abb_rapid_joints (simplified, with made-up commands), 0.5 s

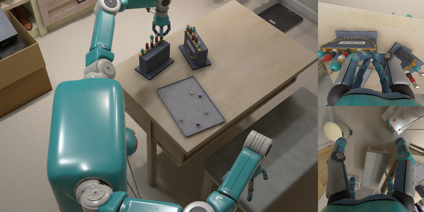R joints 97 46 -71 77 -78 99 142, 528 -178 302, 0 0 -100, 0 100 0, 126, tips 0 -73 123, 72 0 123, 0 72 123, -72 0 123. L joints 48 105 -70 71 -66 74 63, 321 721 168, 0 -1 -100, 5 100 -1, 11, tips 0 12 123, 11 0 124, 0 -12 123, -13 0 123. Torso joints 452. Base. Camera 173 -791 1514, 6 61 -79, 100 -8 1
T_ROB_R: MoveAbsJ [97.3,46.1,-71.5,76.5,-78.3,98.8,141.9], v10, fine, tool0;
T_ROB_R: g_MoveTo 126.1;
T_ROB_R: Set_thumb [0.0,-72.6,123.2];
T_ROB_R: Set_index [72.4,0.0,123.3];
T_ROB_R: Set_middle [0.0,72.4,123.3];
T_ROB_R: Set_ring [-72.4,0.0,123.3];
T_ROB_L: MoveAbsJ [48.2,105.4,-70.3,70.7,-65.7,74.0,62.8], v10, fine, tool0;
T_ROB_L: g_MoveTo 10.8;
T_ROB_L: Set_thumb [0.0,12.2,122.9];
T_ROB_L: Set_index [11.4,0.0,123.5];
T_ROB_L: Set_middle [0.0,-12.0,123.3];
T_ROB_L: Set_ring [-12.9,0.0,123.0];
Set_torso [452.1];
Set_base [0.0,0.0,0.0];

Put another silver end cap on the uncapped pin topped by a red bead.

T_ROB_R: Set_thumb [0.0,-72.5,123.2];
T_ROB_R: Set_middle [0.0,72.3,123.3];
T_ROB_R: Set_ring [-72.3,0.0,123.3];
T_ROB_L: MoveAbsJ [50.1,106.7,-68.4,71.3,-66.8,77.8,63.4], v50, fine, tool0;
T_ROB_L: g_MoveTo 26.3;
T_ROB_L: Set_thumb [0.0,19.5,122.8];
T_ROB_L: Set_index [20.4,0.0,123.4];
T_ROB_L: Set_middle [0.0,-19.9,123.2];
T_ROB_L: Set_ring [-19.8,0.0,122.8];
Set_base [0.2,0.0,0.0];
